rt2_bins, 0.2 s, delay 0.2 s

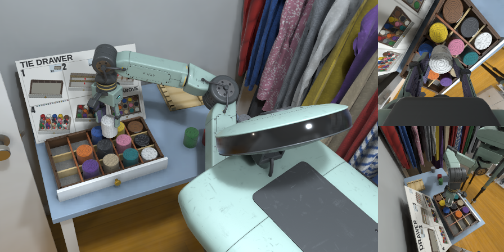R 714 62 159, -1 0 -100, -91 -41 1, 52. Base. Camera -74 469 1056, 49 -50 -72, -61 -78 12

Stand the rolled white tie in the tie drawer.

0 144 154 124 128 128 128 161 128 128 128
